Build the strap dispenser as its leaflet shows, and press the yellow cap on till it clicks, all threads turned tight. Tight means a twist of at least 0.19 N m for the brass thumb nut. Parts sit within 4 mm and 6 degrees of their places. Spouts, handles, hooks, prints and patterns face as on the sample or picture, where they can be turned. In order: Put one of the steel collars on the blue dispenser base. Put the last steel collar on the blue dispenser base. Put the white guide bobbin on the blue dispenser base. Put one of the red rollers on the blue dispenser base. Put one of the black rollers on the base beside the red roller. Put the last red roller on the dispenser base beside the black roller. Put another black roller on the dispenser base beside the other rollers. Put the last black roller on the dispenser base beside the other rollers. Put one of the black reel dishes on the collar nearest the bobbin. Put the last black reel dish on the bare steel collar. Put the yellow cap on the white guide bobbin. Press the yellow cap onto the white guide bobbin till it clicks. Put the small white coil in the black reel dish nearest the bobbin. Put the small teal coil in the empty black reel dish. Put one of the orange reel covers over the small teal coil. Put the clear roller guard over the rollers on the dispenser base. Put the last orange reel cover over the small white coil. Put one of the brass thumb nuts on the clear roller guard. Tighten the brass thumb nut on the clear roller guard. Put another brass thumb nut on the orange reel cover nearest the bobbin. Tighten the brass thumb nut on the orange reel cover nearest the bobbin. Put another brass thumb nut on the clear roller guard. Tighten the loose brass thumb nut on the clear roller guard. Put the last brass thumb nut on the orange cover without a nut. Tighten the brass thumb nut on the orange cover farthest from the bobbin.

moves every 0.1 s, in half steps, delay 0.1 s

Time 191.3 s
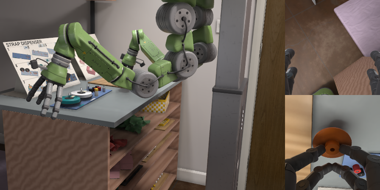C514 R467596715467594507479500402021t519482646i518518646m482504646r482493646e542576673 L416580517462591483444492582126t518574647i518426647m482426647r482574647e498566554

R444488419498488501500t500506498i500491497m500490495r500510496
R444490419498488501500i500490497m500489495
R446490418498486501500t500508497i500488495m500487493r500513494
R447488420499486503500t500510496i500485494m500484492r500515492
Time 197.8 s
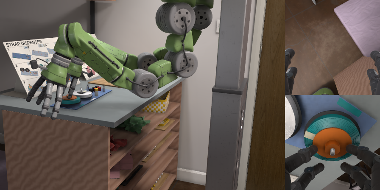C514 R409598636466594492521500402052t519465646i518534646m482525647r482475647e503562651 L416580517462591483444492582126t518574647i518426647m482426647r482574647e498566554

R503472501i500496501
R503460501t500505500
R503456501t500506500i500495500
R503466501t500504499i500495499m500495499r500504499
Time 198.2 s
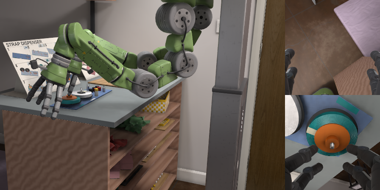C514 R409592636466594492521500402046t519469647i518531647m482527647r482474647e502560651 L416580517462591483444492582126t518574647i518426647m482426647r482574647e498566554

R503476501t500509498i500486497m500486496r500513496
R501488502t500502500i500498500m500499500r500501500
R501494502m500505501r500495501
hold
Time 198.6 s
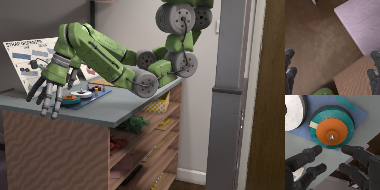C514 R409588636466594492521500402032t519475646i518523646m482520646r482480645e501558651 L416580517462591483444492582126t518574647i518426647m482426647r482574647e498566554

hold
B500499501
B498493506
B494480516
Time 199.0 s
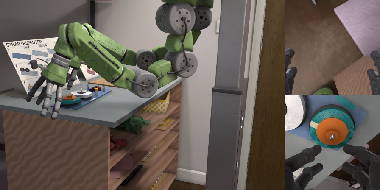C514 R409588636466594492521500402036t519474647i518526647m482526647r482474646e502558651 L416580516462591483444492582126t518574647i518426647m482426647r482574647e499566554

B490466527
B487454535
B485447540
B485444544
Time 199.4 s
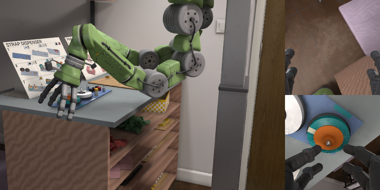C514 R417588635467594490530500404036t519474647i518526647m482526647r482474646e509559661 L434580517463591480437492577126t518574647i518426647m482426647r482574647e516566564

B486445544
B487450540
B489459533
B492471523
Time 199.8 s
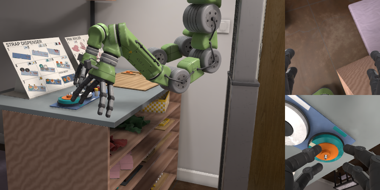C514 R428588637468594485542500409036t519474647i518526647m482526647r482474646e515558672 L460580522466591475427492568126t518574647i518426647m482426647r482574647e534566577

B495484512
hold
hold
hold
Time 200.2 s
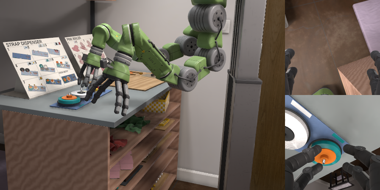C514 R431588638469594484545500410036t519474647i518526647m482526647r482474646e516558675 L467580524467591474425492566126t518574647i518426647m482426647r482574647e537566580

hold
hold
hold
hold
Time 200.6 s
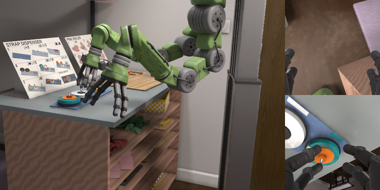C514 R430588637469594484545500410036t519474647i518526647m482526647r482474646e516558675 L467580523467591474425492566126t518574647i518426647m482426647r482574647e537566580

hold
hold
hold
R510498520500506500500t500505500i500495500m500495500r500505500
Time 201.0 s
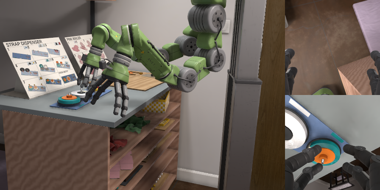C514 R430588637469594484545500410036t519474647i518526647m482526647r482474646e516558675 L467580524467591474425492566126t518574647i518426647m482426647r482574647e537566580

R519498540500514500500
R527500565500524500500t500505500i500495500m500495500
R533502586500530500500t500501500i500498500m500498500r500501500
R540504596500534500500t500505498i500492498m500492498r500507498
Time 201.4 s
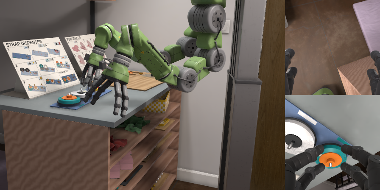C514 R435588648467594489532500405026t519479647i518522647m482521647r482478646e522564680 L467580524467591474425492566126t518574647i518426647m482426647r482574647e537566580

R540502600500536500500t500501500i500498500m500498500r500502500
R540502600502538499500t500504499i500494498m500494498r500505498
R542502599502538499500t500509497i500488496m500488496r500512496
R542504599501536497500t500499501i500502501m500502501r500499501
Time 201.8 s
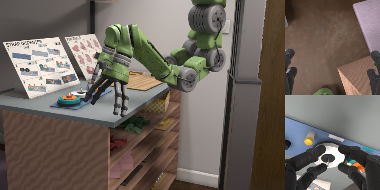C514 R444589669465594498506500400017t519483646i518516645m482516645r482483645e531570688 L467580524467591474425492566126t518574647i518426647m482426647r482574647e537566580

R540504600501536497500
R541502602502538499500
R543502601502538499500
R543504601502538499500
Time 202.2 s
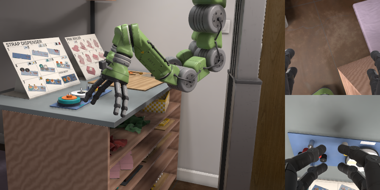C514 R453589691466594507478499402021t519481647i518518646m482518647r482482646e540573695 L467580524467591474425492566126t518574647i518426647m482426647r482574647e537566580

R543504601502538499500
R542502599502536499500
R542504599500536500500
R543504601500538500500
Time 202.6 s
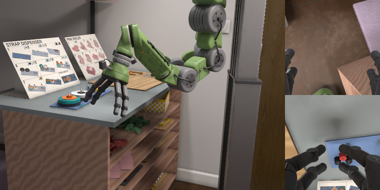C514 R462590712469594516452499412022t519481647i518519647m482519647r482481646e546575700 L467580524467591474425492566126t518574647i518426647m482426647r482574647e537566580

R544504600501538497500
R544502600501536497500
R544502600502536499500
R543502598502538499500
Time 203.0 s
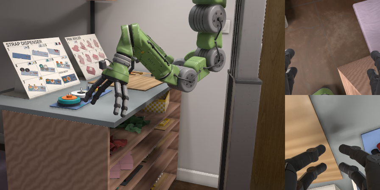C514 R472591734475594523430499429022t519481647i518519647m482519647r482481646e550576704 L467580524467591474425492566126t518574647i518426647m482426647r482574647e537566580

R545502597502538499500
R543502598502536499500
R543502598502536499500
R544504595502536499500
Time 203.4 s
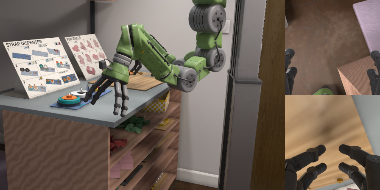C514 R482592755483594529413500451022t519481647i518519647m482519647r482481646e550576710 L467580524467591474425492566126t518574647i518426647m482426647r482574647e537566580

R544504595503536501500
R544502595501538502500
R546500594500538500500
R546502594502536499500
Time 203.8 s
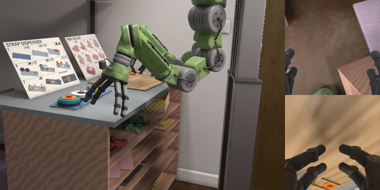C514 R493592777492594533403499477022t519481647i518519647m482519647r482481646e549575717 L467580524467591474425492566126t518574647i518426647m482426647r482574647e537566580

R544502595502536499500
R544502595502536499500
R545500592502536499500e489482550
R545500592501536502500e492480550
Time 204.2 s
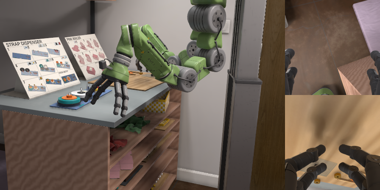C514 R503593797502594534400500505022t519481647i518519647m482519647r482481646e546572728 L467580524467591474425492566126t518574647i518426647m482426647r482574647e537566580

R545502592501536502500
R542502589502534499500
R539502584502532499500
R533506571503528501500
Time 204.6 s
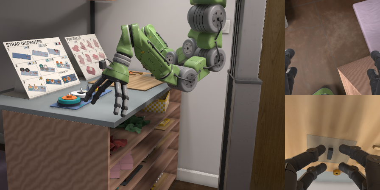C514 R513594817511594532405500531022t519481647i518519647m482519647r482481646e545567741 L467580524467591474425492566126t518574647i518426647m482426647r482574647e537566580

R525510555503522501500
R514518529
R504522507501504502500
R501514497
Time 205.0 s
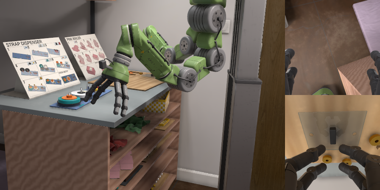C514 R518598827515594530410500544022t519481647i518519647m482519647r482481646e545566746 L467580524467591474425492566126t518574647i518426647m482426647r482574647e537566580

hold
R501498497
hold
hold
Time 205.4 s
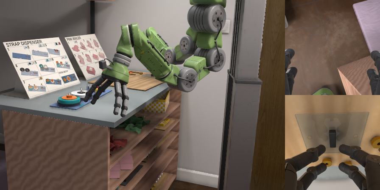C514 R518599827515594531410500544022t519481647i518519647m482519647r482481646e545566745 L467580524467591474425492566126t518574647i518426647m482426647r482574647e537566580

hold
hold
R502498496
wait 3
R502508499
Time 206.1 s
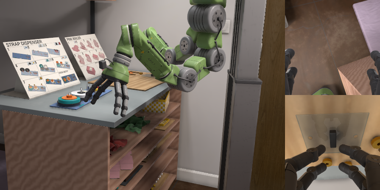C514 R518599827515594531410500544022t519481647i518519647m482519647r482481646e545566745 L467580524467591474425492566126t518574647i518426647m482426647r482574647e537566580

R500516500
R500522500
R500522500500498500500t500503500i500497500m500497500r500502500
R502520499t500502499i500497499m500497499r500502499
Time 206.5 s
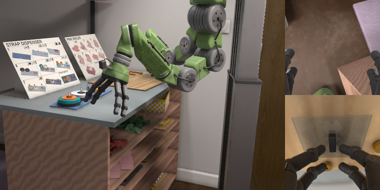C514 R517603827515594531410500544021t519482647i518519647m482518647r482481646e545568745 L467580524467591474425492566126t518574647i518426647m482426647r482574647e537566580

R502512499t500508498i500490497m500490497r500510497
R502506499t500503500i500497500m500498500r500503500
Rt500504498i500494498m500494498r500506498
Rt500509496i500487494m500488495r500511495
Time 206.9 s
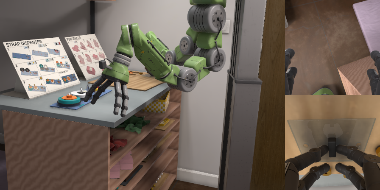C514 R517605827515594531410500544011t519487646i518514646m482513645r482487645e546569744 L467580524467591474425492566126t518574647i518426647m482426647r482574647e537566580

Rt500513494i500480491m500481491r500518492
Rt500510496i500485494m500489495r500511496
Rt500506498i500491497m500497499r500502500
Rt500504499i500493498m500500501r500500501
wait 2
Rt500506498i500492497m500497499r500502499
R502496499
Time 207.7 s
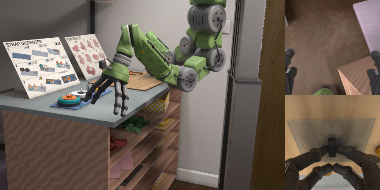C514 R517605827515594531410500544009t519487646i518512645m482506644r482492644e546569744 L467580524467591474425492566126t518574647i518426647m482426647r482574647e537566580

R501482497
R497464492500496500500
R486454478500484500500
R476456463500472500500t500507498i500490497m500496499r500504499
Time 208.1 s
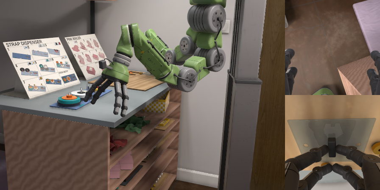C514 R516599825513594531408500539009t519487646i518512645m482506644r482493644e545568744 L467580524467591474425492566126t518574647i518426647m482426647r482574647e537566580

R469470456500466500500t500509497i500488496m500494498r500506498
R467486452500464500500t500510496i500486494m500492496r500508496
R467494452500462500500t500511495i500483492m500490495r500510495
R467496452500462500500t500513494i500481491m500488494r500512494
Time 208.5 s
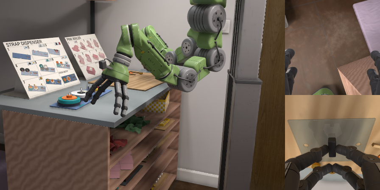C514 R508595815504594534401500512008t519488646i518512646m482505643r482494643e545570737 L467580524467591474425492566126t518574647i518426647m482426647r482574647e537566580

R467496452500464500500t500514493i500479490m500486493r500513493
R467498452500464500500
R467496452500464500500m500487493
R467496452498462501500
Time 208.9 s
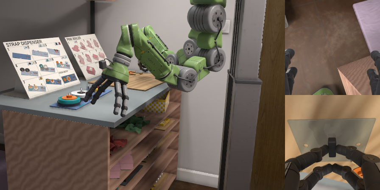C514 R500595805495594535401500484007t519488646i518512646m482505643r482494643e546573731 L467580524467591474425492566126t518574647i518426647m482426647r482574647e537566580

R467496452498462501500
R469498451500464500500
R469496451500464500500
R469496451498464501500
